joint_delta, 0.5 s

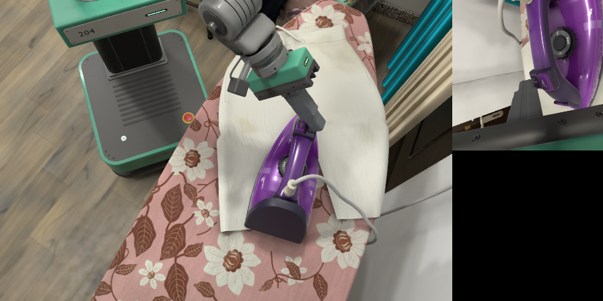R joints -29 1 30 100 -5 1 68, 584 318 150, 61 43 -67, -34 -62 -71, 0. Torso joints 533. Camera 798 74 813, -31 10 -95, 33 95 -1

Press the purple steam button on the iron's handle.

R501517515501499470497500
